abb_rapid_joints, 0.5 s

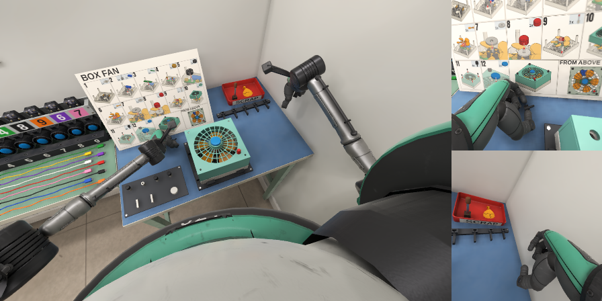R joints 10 33 -6 106 8 -83 47, 491 -364 966, 1 0 -100, 81 -59 0, 20, tips 17 22 106, 17 72 108, 6 43 75, -10 40 66, -21 39 60. L joints 30 28 -63 79 -3 -45 111, 532 90 807, 25 -43 -86, -85 -52 1, 8, tips 17 -31 106, 18 -64 108, 6 -44 74, -10 -40 66, -21 -39 59. Torso joints 391. Base. Head -15 59. Camera 72 -18 1433, 49 -13 -86, -26 -97 0
T_ROB_R: MoveAbsJ [10.1,32.8,-6.1,105.7,7.9,-83.4,47.1], vmax, fine, tool0;
T_ROB_R: g_MoveTo 20.3;
T_ROB_R: Set_thumb [16.5,22.1,106.5];
T_ROB_R: Set_index [16.7,71.5,107.8];
T_ROB_R: Set_middle [6.4,43.2,74.6];
T_ROB_R: Set_ring [-9.6,40.1,66.0];
T_ROB_R: Set_little [-20.9,39.2,59.8];
T_ROB_L: MoveAbsJ [30.0,28.4,-63.1,79.2,-2.9,-45.2,111.2], vmax, fine, tool0;
T_ROB_L: g_MoveTo 7.9;
T_ROB_L: Set_thumb [17.3,-30.7,106.3];
T_ROB_L: Set_index [17.7,-63.5,107.9];
T_ROB_L: Set_middle [6.4,-43.7,74.5];
T_ROB_L: Set_ring [-9.6,-40.2,66.3];
T_ROB_L: Set_little [-21.3,-39.0,59.4];
Set_torso [390.9];
Set_base [0.0,0.0,0.0];
Set_head [-15.0,58.7];

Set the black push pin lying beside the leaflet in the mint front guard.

T_ROB_R: Set_thumb [16.4,22.1,106.4];
T_ROB_R: Set_index [16.2,72.0,107.3];
T_ROB_R: Set_middle [6.4,43.2,73.8];
T_ROB_R: Set_ring [-9.7,40.1,65.4];
T_ROB_R: Set_little [-21.5,39.4,59.1];
T_ROB_L: MoveAbsJ [29.6,27.2,-63.1,76.9,-4.1,-43.7,111.8], vmax, fine, tool0;
T_ROB_L: g_MoveTo 8.1;
T_ROB_L: Set_thumb [17.3,-30.6,106.3];
T_ROB_L: Set_index [17.3,-63.7,107.8];
T_ROB_L: Set_middle [5.8,-43.7,74.5];
T_ROB_L: Set_ring [-10.1,-40.1,66.2];
T_ROB_L: Set_little [-20.7,-39.0,59.4];
Set_base [-0.1,0.1,0.0];
